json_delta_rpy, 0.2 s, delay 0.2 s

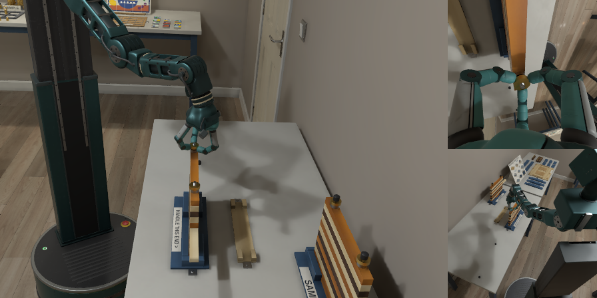R 601 197 226, -21 -13 -97, -82 -52 25, 22, tips 0 -21 136, 16 10 136, -16 9 136. Base. Camera 1570 -326 864, -73 47 -50, 52 85 6

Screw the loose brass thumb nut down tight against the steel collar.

{"arm": {"position": {"x": 0.8, "y": -0.2, "z": 0.5}, "rotation": {"roll": 0.0, "pitch": 0.1, "yaw": 3.3}, "grip": 0.16, "thumb": {"thumb_x": 0.0, "thumb_y": -4.4, "thumb_z": 2.0}, "index": {"index_x": 5.6, "index_y": 0.1, "index_z": 2.0}, "middle": {"middle_x": -5.5, "middle_y": 2.0, "middle_z": 2.6}}}
